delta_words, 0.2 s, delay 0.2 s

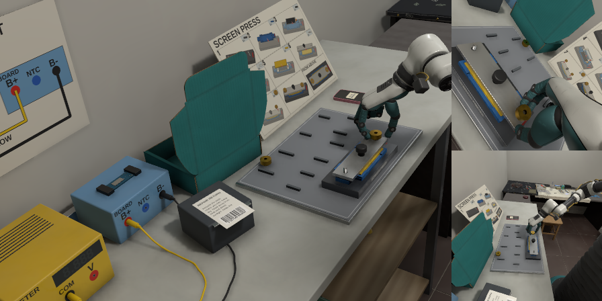R 285 703 1138, 1 100 1, -97 1 25, 32, tips 15 23 124, 24 70 125, 6 70 125, -10 41 64, -22 40 57. Base. Camera 771, -6 53 85, 99 12 0

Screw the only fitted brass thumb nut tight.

R left 1 up 1 near 1 tipnear 1 ccw 30 close 1t500500500i499499500m500501500r500499501l500500501 B500500500
